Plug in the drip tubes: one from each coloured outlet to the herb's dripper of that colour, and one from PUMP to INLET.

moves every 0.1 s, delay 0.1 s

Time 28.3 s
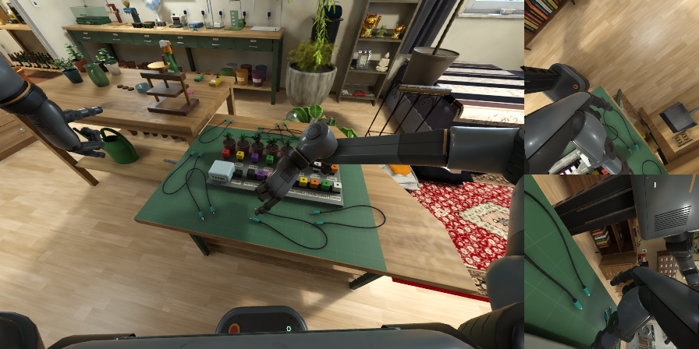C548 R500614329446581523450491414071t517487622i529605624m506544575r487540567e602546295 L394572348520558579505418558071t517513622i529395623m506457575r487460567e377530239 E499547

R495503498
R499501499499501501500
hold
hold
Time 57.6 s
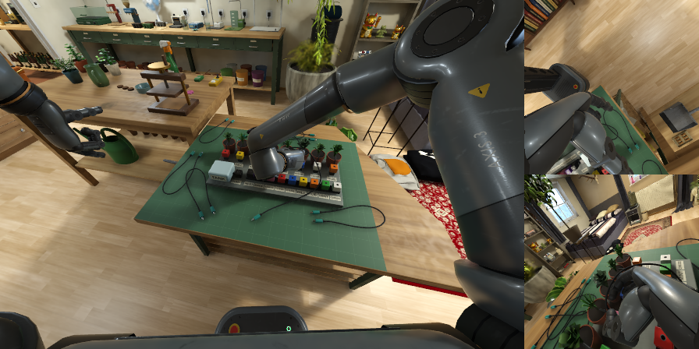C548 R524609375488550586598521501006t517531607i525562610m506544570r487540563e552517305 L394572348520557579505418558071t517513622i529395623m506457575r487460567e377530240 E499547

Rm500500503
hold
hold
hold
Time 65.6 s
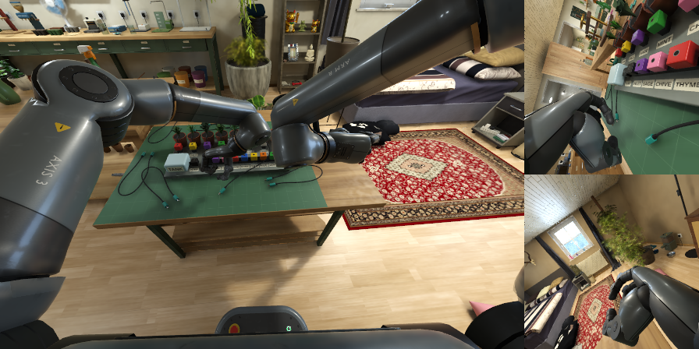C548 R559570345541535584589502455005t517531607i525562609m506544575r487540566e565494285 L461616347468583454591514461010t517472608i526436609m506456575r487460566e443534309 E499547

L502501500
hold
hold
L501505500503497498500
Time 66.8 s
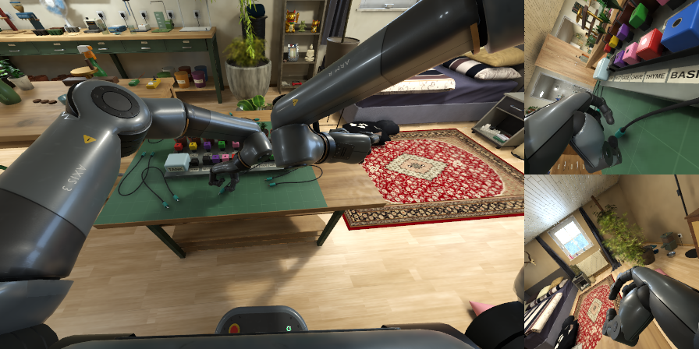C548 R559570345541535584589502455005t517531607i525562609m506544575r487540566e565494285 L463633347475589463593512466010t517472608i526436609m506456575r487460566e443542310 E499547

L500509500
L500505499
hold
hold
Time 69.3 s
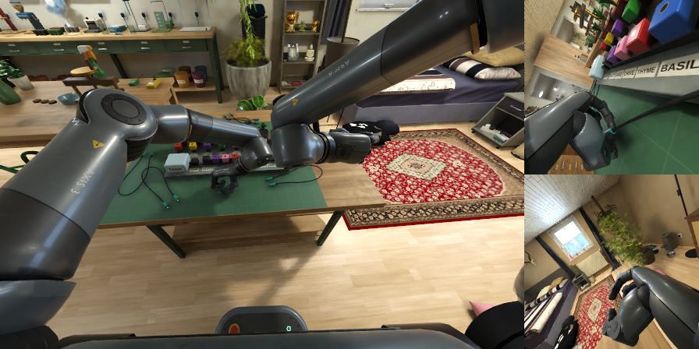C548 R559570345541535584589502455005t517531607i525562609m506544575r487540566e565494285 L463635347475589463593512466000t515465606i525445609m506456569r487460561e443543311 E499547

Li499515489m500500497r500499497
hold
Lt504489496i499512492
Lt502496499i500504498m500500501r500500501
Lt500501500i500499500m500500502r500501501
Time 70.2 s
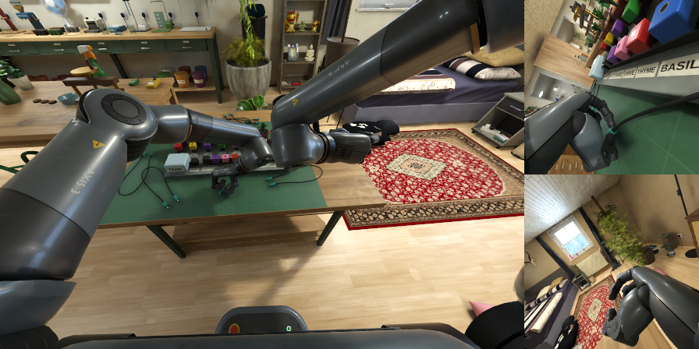C548 R559570345541535584589502455005t517531607i525562609m506544575r487540566e565494285 L463635347475589463593512466002t515467607i525442610m506456567r487460559e443543311 E499547

Lt502506501m500500504r500500504
Lt502503501m500500505r500500505
Lm500500505r500500505
Lr500500504
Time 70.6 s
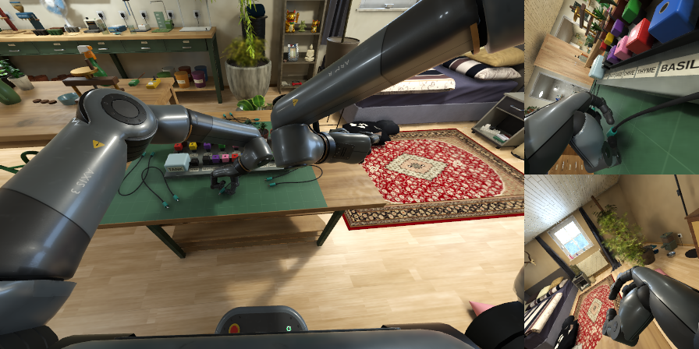C548 R559570345541535584589502455005t517531607i525562609m506544575r487540566e565494285 L463635347475589463593512466010t517472607i526436609m506456572r487460564e443543311 E499547

Lm500500502
hold
L501500501m500500501
L502500502
hold
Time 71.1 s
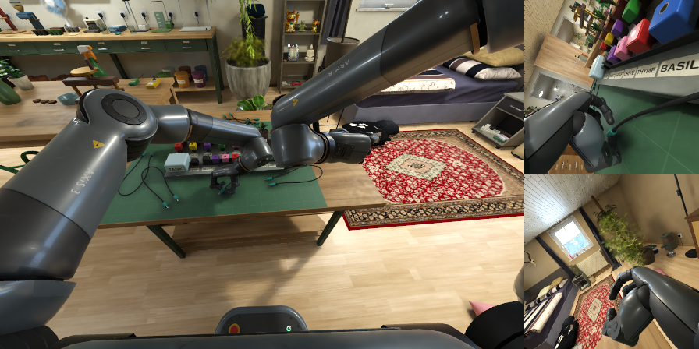C548 R559570345541535584589502455005t517531607i525562609m506544575r487540566e565494285 L464635347475589463593512466009t517472607i526436609m506456574r487460566e444543311 E499547

hold
hold
Lt501496501i500505500
hold
Lt500496500i499505500
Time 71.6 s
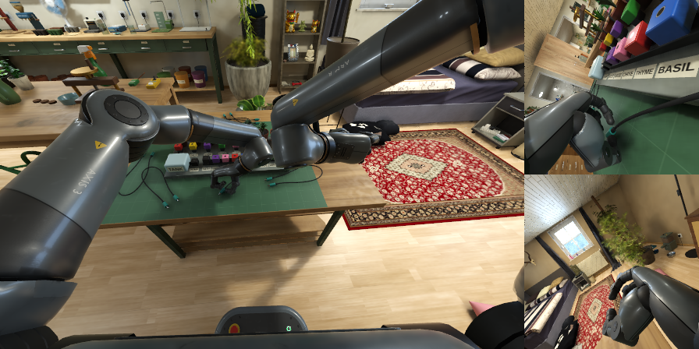C548 R559570345541535584589502455005t517531607i525562609m506544575r487540566e565494285 L464635347475589463593512466005t517469608i525439609m506456575r487460566e444543311 E499547

Lt500498500i500505500
Li500505500
Lt500502500i500501500
Lt501496497i500505496m500500499r500500499
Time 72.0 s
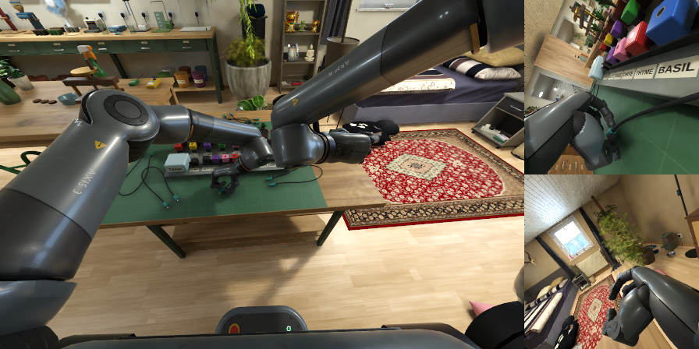C548 R559570345541535584589502455005t517531607i525562609m506544575r487540566e565494285 L464635347475589463593512466002t517468608i525443609m506456575r487460566e444543311 E499547

Lt502489494i499510493m500500497r500500497
Lt502484492i499513491
Lm500500497r500500497
Lt503486494i499515491m500500497r500500497
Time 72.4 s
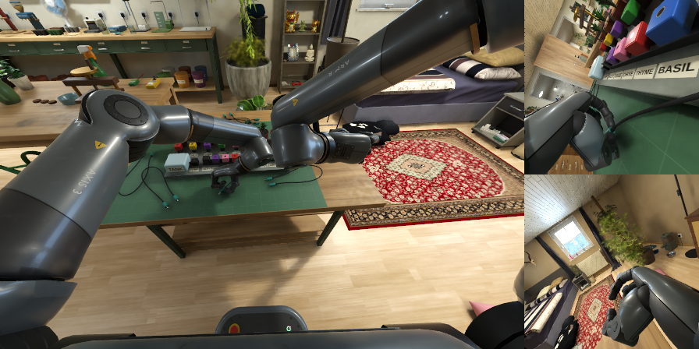C548 R559570345541535584589502455005t517531607i525562609m506544575r487540566e565494285 L464635347475589463593512466000t516465605i525444608m506456571r487460563e444543311 E499547

Lt504487495m500500497r500500497
Lm500500497r500500497
Lt505487495m500500497r500500497
hold
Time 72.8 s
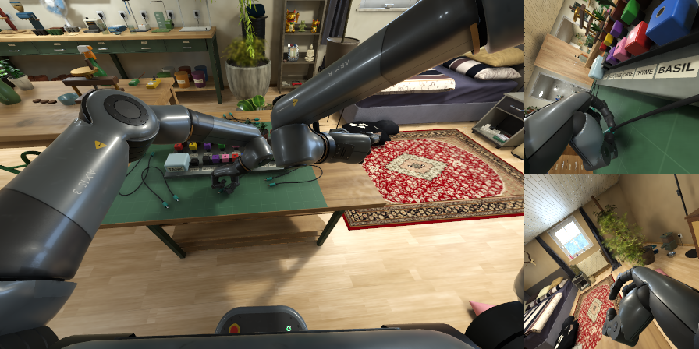C548 R559570345541535584589502455005t517531607i525562609m506544575r487540566e565494285 L464635347475589463593512466000t515464606i525445609m506456568r487460559e444543311 E499547

Li499515490m500500497r500499498
L500494500
L500484501501499499500
L499480504505497497500i499515489m500499498r500499499
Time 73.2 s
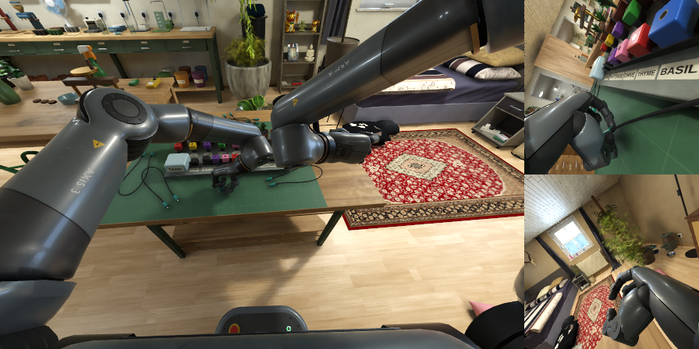C548 R559570345541535584589502455005t517531607i525562609m506544575r487540566e565494285 L464632348476590463594512467000t515464606i525445609m506456565r487459557e443541310 E499547

L499484507509494494500
L499488510512492492500
L499490511514492491500
L499490511515492492500
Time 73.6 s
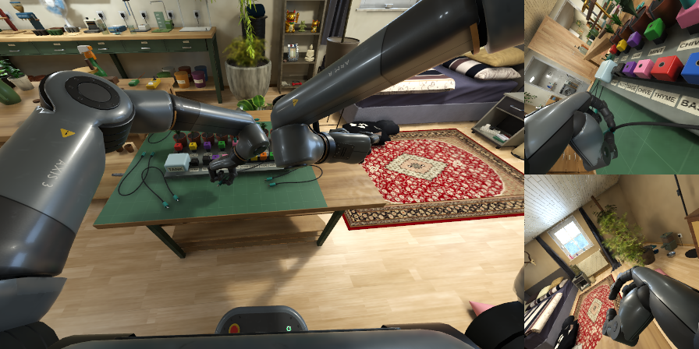C548 R559570345541535584589502455005t517531607i525562609m506544575r487540566e565494285 L464626352489597478597506478000t515464606i525445609m506455563r487458557e436536309 E499547

L499490511514492493500
L499491511514491493500
L499491511515491493500
L499492511515492494500
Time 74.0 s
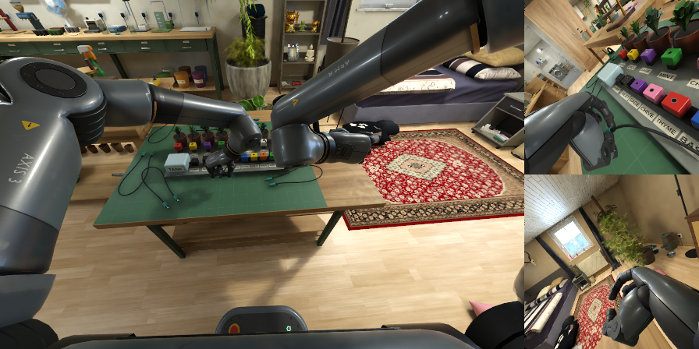C548 R559570345541535584589502455005t517531607i525562609m506544575r487540566e565494285 L464623358501600499600499492000t515464606i525445609m506455563r487458557e430532307 E499547

L499492511515492494500
L499492511515492495500
L500492510515492495500
L500493510516492496500
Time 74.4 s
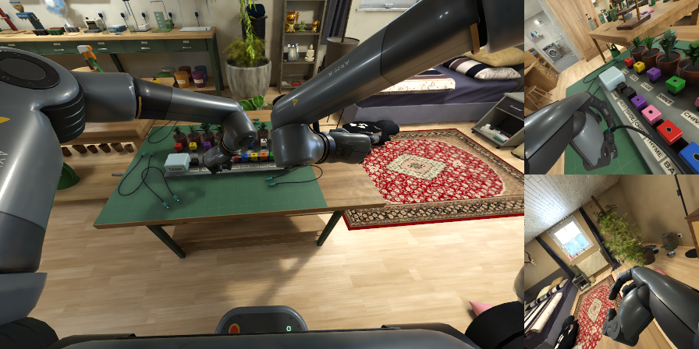C548 R559570345541535584589502455005t517531607i525562609m506544575r487540566e565494285 L464619363508597522600491503000t515464606i525445609m506455563r487458557e426529305 E499547

L500494511516492496500
L499494511516492497500t506487495i499516488r500499500
L499494511516492497500
L500495511516492497500e506495500
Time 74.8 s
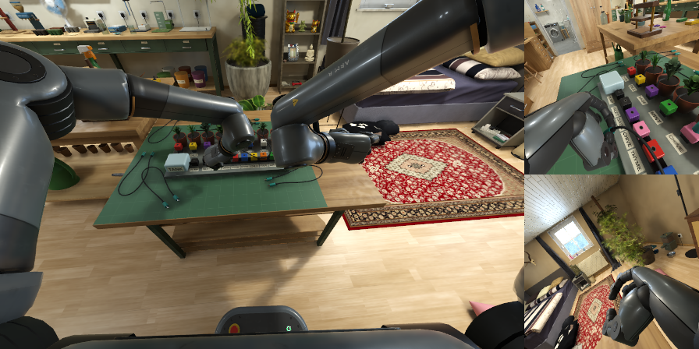C548 R559570345541535584589502455005t517531607i525562609m506544575r487540566e565494285 L464616369509588546598484512000t515465606i525445609m506455563r486457557e426527304 E499547

L500496511516491498500
L500495511516491499500
L500496511516492499500
L500496511516492500500
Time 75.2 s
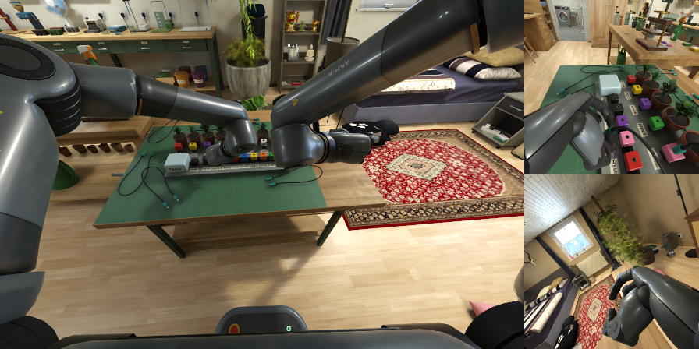C548 R559570345541535584589502455005t517531607i525562609m506544575r487540566e565494285 L464614375504574567595477520000t515465606i525445609m506455563r486457557e430526305 E499547

L500496511516492500500
L500497510515492501500
L500498508512494501500
L500498506508496500500
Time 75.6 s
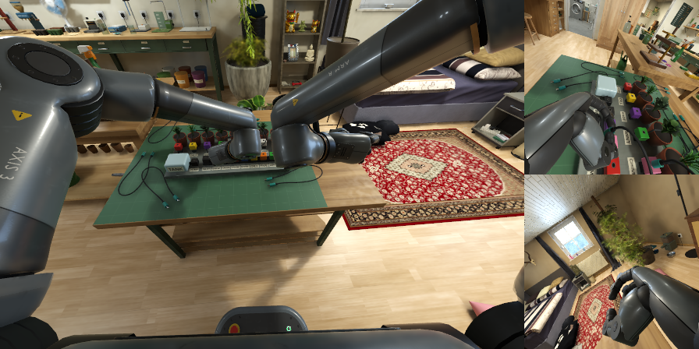C548 R559570345541535584589502455005t517531607i525562609m506544575r487540566e565494285 L463612380495558581593473525000t515465606i525445609m506455563r486457557e435528306 E499547

hold
hold
hold
hold
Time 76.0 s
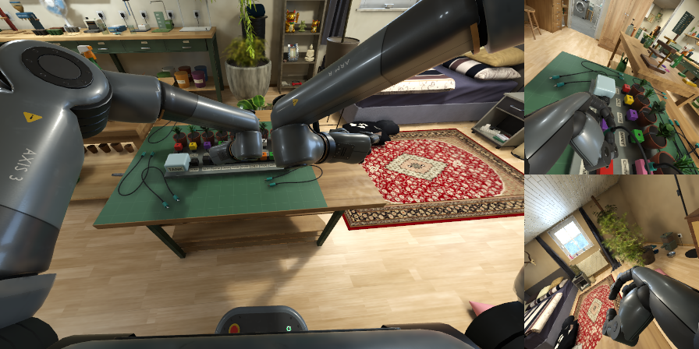C548 R559570345541535584589502455005t517531607i525562609m506544575r487540566e565494285 L463612381494555583593472526000t515465606i525445609m506455563r486457557e436528307 E499547

hold
Lt507487495i499516487
hold
hold
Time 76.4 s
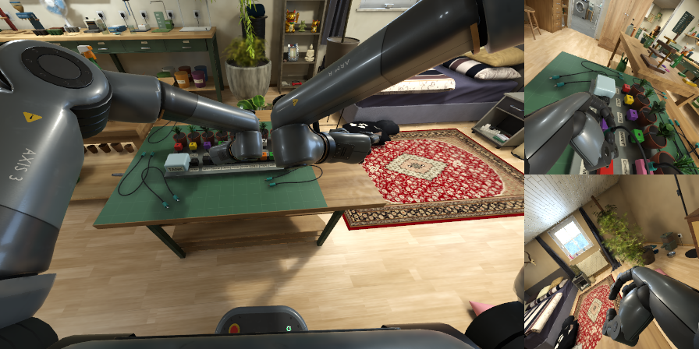C548 R559570345541535584589502455005t517531607i525562609m506544575r487540566e565494285 L463612381494556583593472525000t517465606i525445609m506455563r486457557e436528307 E499547

hold
hold
L500504506505500501500
L499509512509500501500
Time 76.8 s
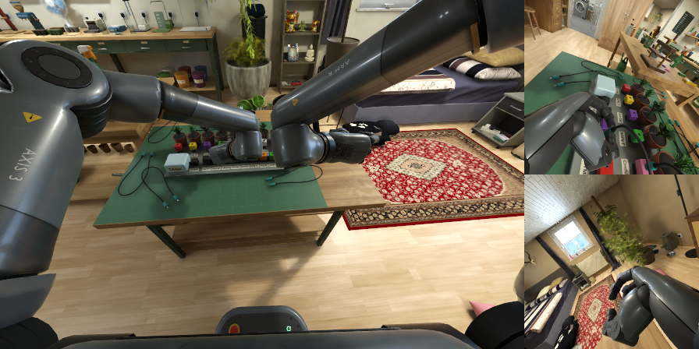C548 R559570345541535584589502455005t517531607i525562609m506544575r487540566e565494285 L463612382494553585593472525000t517465606i525445609m506455563r486457557e437529307 E499547

L500509509507500500500
L500507503
L499506499
L500506499
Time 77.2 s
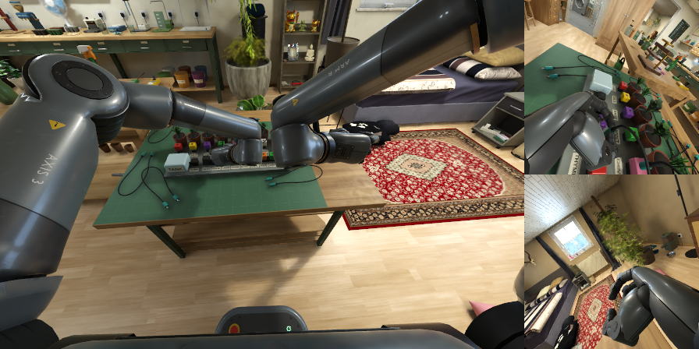C548 R559570345541535584589502455005t517531607i525562609m506544575r487540566e565494285 L463616384493548588593471523000t517465606i525445609m506455563r486457557e439532308 E499547

L501506500
L500506500
L500506500
L500505499
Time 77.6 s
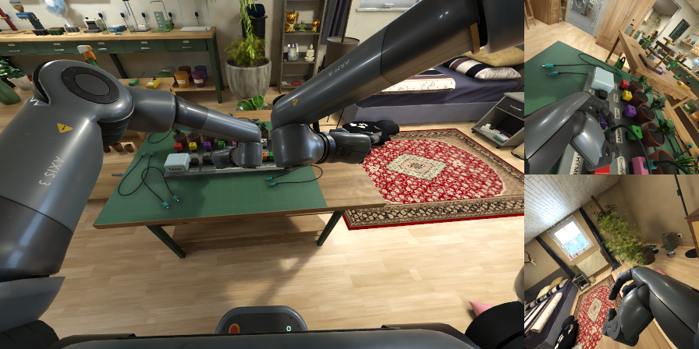C548 R559570345541535584589502455005t517531607i525562609m506544575r487540566e565494285 L463618384493548588593471523000t517465606i525445609m506455563r486457557e439534309 E499547

L500503499
hold
hold
L500505499
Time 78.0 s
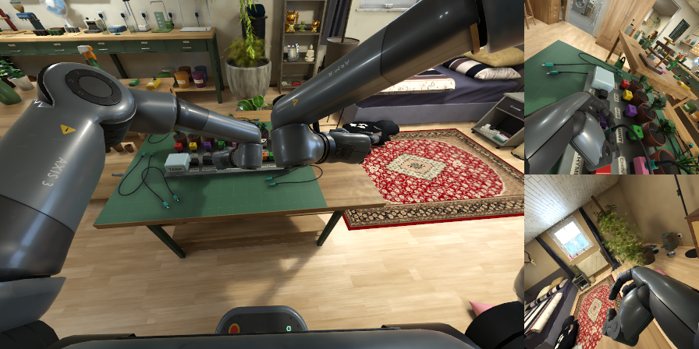C548 R559570345541535584589502455005t517531607i525562609m506544575r487540566e565494285 L463619384493547588593471523000t518466607i525445609m506455563r486457557e440534309 E499547

L500508499
Lt504487495
hold
L501506499499500500500
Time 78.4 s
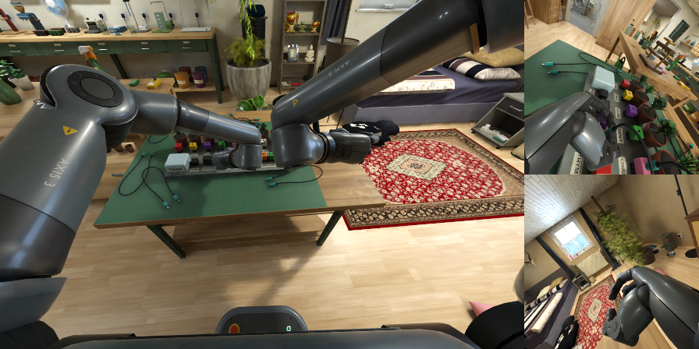C548 R559570345541535584589502455005t517531607i525562609m506544575r487540566e565494286 L463619385493547588593471523000t519466607i525445609m506455563r486457557e440535310 E499547

hold
L501507499
L501508499
L501509498
